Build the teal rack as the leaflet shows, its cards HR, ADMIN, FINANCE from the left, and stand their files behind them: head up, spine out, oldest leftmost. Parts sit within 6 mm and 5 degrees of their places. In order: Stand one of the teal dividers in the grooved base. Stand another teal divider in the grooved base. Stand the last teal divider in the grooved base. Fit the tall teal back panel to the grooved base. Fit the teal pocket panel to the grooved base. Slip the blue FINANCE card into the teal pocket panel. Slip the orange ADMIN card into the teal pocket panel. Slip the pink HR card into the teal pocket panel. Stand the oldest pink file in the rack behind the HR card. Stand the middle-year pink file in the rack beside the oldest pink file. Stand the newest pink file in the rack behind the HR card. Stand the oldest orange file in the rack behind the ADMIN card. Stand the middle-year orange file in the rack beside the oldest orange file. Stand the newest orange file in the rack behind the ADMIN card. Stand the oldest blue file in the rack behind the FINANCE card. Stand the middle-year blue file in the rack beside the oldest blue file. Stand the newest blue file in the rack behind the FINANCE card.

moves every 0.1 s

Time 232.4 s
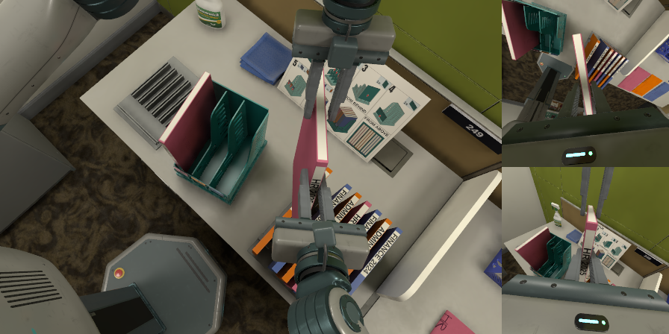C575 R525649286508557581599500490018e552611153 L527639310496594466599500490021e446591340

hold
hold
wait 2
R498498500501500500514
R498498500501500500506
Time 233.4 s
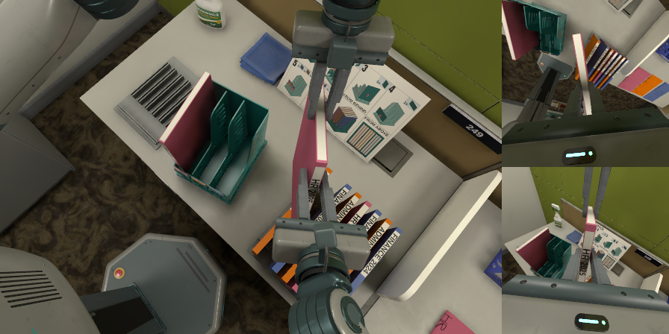C575 R525649286508557582600501490024e552611153 L527639310496594466599500490018e446591341

R497497497
R497492490
R496484479
R495476467
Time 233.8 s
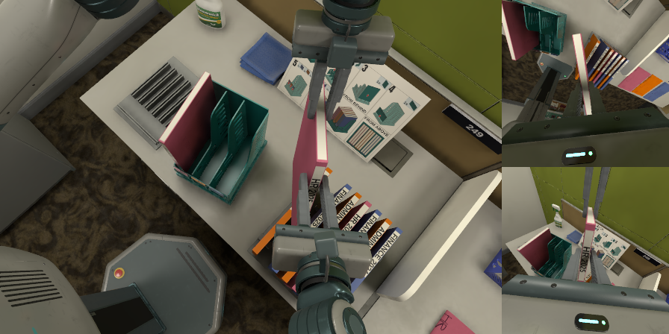C575 R525647284508557582600501490024e551611150 L527639310496594466599500490018e446591341

R495477463498501500500 L494496501500501500500
R498486468496502500500 L487494504501502500500e494495503
R504503480492504501500 L473490511503504499500
R512522492487506502500e503494510 L458485519505507499500
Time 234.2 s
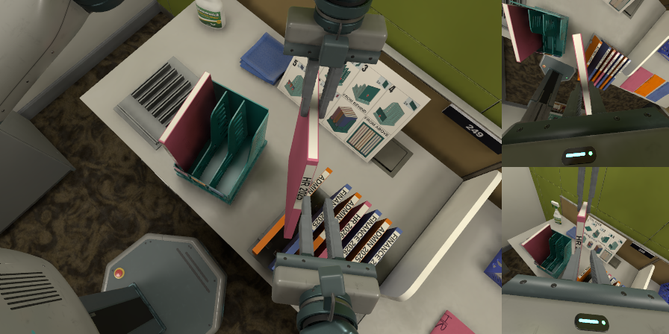C575 R526643272510561579599501487024e548607140 L523638312496595469599500487018e443590342

R519537499483509503500e507493524 L445483527507510498500
R522545501480511504500 L437482530508511498500
R523548499479512504500 L434486529508512498500
R523549497478512505500 L432490528508512498500
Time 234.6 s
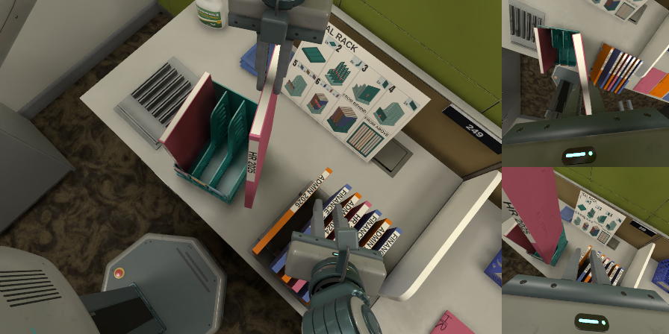C575 R534658273515577562597501475024e551606149 L503634322495598480597499474018e427584353

R524549497478511505500 L432495528508512498500
R524548497479511506500e507501542 L432498529508512498500e442499527
R523548498479512507500e506502543 L433502529508512498500e440502525
R522548498480512507500e505504543 L434506529508512497500e438506523
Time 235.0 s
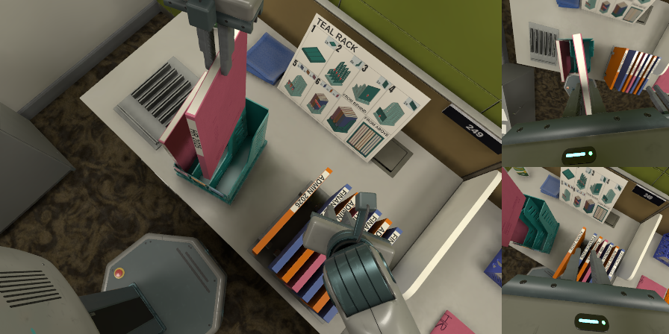C575 R542675272514591539593501463024e553606161 L481634331497600492592500461018e407583363

R522547498480512508500 L437510528508511497500e440509520
R522547498480512508500 L441511526507510497500
R522546498481512509500 L452510520505508498500
R521546497481511510500 L466509514
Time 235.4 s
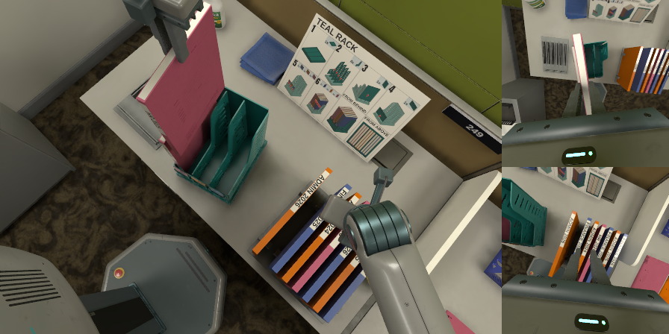C575 R549691272508598516587501450024e554609176 L463638340500600500587500451018e386586369

R521546497482511511500 L481506508
R521546497482511512500 L491502503
R521546498483512512500 L497499500
R521545498483512512500
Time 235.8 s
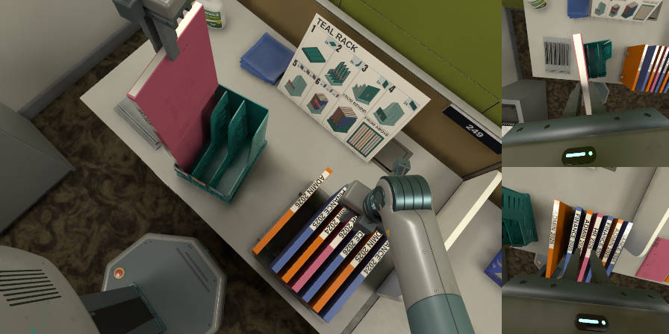C575 R557707271494600494579501439024e554617190 L460640342500600500587500450018e381589370

R518543498485510511500
R513541499488508509500
R508535499492506506500
R504528499
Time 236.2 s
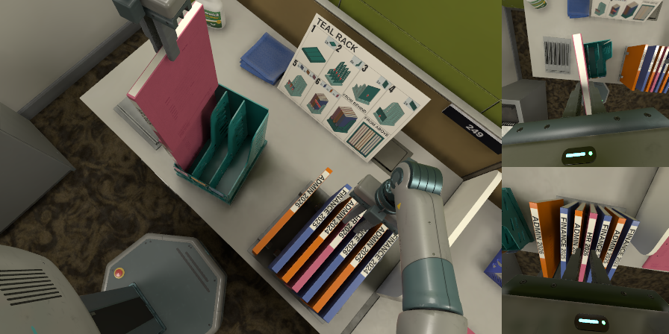C575 R561719271483597482574501432024e551628204 L460640342500600500587500450018e381589370

R502518498
hold
hold
hold
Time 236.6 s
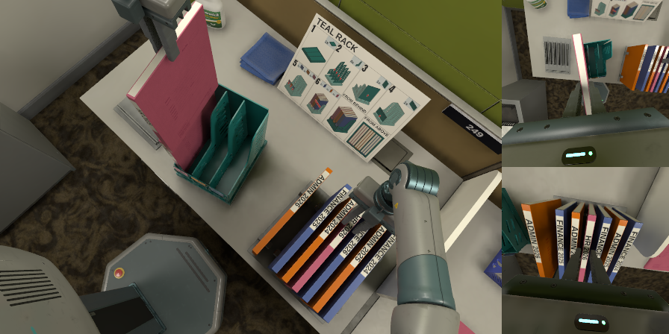C575 R562724271482597481573500431024e550631206 L459640342500600500587500450018e381589370

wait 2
R499499499
L500497498
R500499498 L501497497
hold
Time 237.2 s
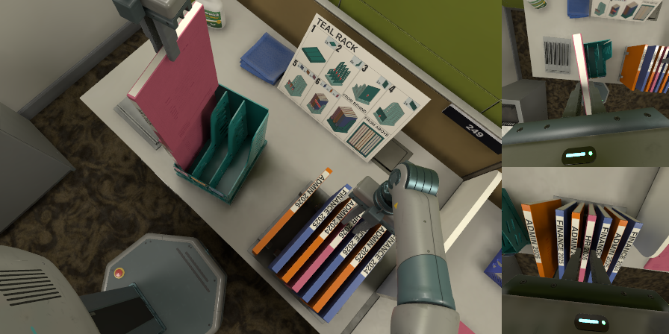C575 R562724271482597481573500431024e550631206 L460640342500600500587500450018e381589370

hold
hold
hold
R499505498 L499506498
R499513498 L500515498
